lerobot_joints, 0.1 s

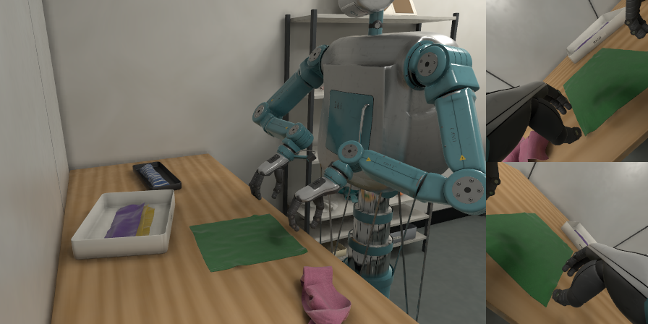R joints 39 40 -89 130 -10 -91 90, 336 -121 80, 13 0 -99, 99 -2 13, 40, tips 15 19 124, 21 74 125, 4 74 125. L joints 13 35 -61 130 -16 -81 64, 337 113 79, 13 -1 -99, -99 7 -13, 40, tips 15 -20 124, 21 -74 125, 4 -74 125. Torso joints 367. Base. Camera 839 903 532, -37 -89 -29, -92 39 -2
{"right_j1.pos": 38.6, "right_j2.pos": 39.9, "right_j3.pos": -88.9, "right_j4.pos": 130.3, "right_j5.pos": -9.7, "right_j6.pos": -91.0, "right_j7.pos": 89.7, "right_grip.pos": 41, "right_thumb_x.pos": 14.8, "right_thumb_y.pos": 19.4, "right_thumb_z.pos": 124.0, "right_index_x.pos": 21.2, "right_index_y.pos": 74.1, "right_index_z.pos": 125.0, "right_middle_x.pos": 4.4, "right_middle_y.pos": 74.2, "right_middle_z.pos": 125.2, "left_j1.pos": 12.7, "left_j2.pos": 35.1, "left_j3.pos": -60.6, "left_j4.pos": 130.2, "left_j5.pos": -15.7, "left_j6.pos": -81.3, "left_j7.pos": 64.0, "left_grip.pos": 41, "left_thumb_x.pos": 14.9, "left_thumb_y.pos": -19.7, "left_thumb_z.pos": 124.0, "left_index_x.pos": 21.2, "left_index_y.pos": -74.1, "left_index_z.pos": 125.1, "left_middle_x.pos": 4.3, "left_middle_y.pos": -74.3, "left_middle_z.pos": 125.3, "t1.pos": 367.3, "forward.pos": 0.0, "left.pos": 0.0, "turn_left.pos": 0.0}

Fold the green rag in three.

{"right_j1.pos": 41.3, "right_j2.pos": 40.6, "right_j3.pos": -85.1, "right_j4.pos": 129.5, "right_j5.pos": -3.2, "right_j6.pos": -90.0, "right_j7.pos": 87.8, "right_grip.pos": 44, "right_thumb_x.pos": 14.9, "right_thumb_y.pos": 18.3, "right_thumb_z.pos": 124.0, "right_index_x.pos": 21.2, "right_index_y.pos": 75.6, "right_index_z.pos": 125.0, "right_middle_x.pos": 4.4, "right_middle_y.pos": 75.6, "right_middle_z.pos": 125.2, "left_j1.pos": 17.1, "left_j2.pos": 34.0, "left_j3.pos": -57.4, "left_j4.pos": 128.7, "left_j5.pos": -8.2, "left_j6.pos": -82.7, "left_j7.pos": 60.7, "left_grip.pos": 43, "left_thumb_x.pos": 14.9, "left_thumb_y.pos": -17.9, "left_thumb_z.pos": 124.0, "left_index_x.pos": 21.2, "left_index_y.pos": -75.2, "left_index_z.pos": 125.1, "left_middle_x.pos": 4.3, "left_middle_y.pos": -75.4, "left_middle_z.pos": 125.3, "t1.pos": 367.2, "forward.pos": 0.1, "left.pos": 0.2, "turn_left.pos": 0.0}
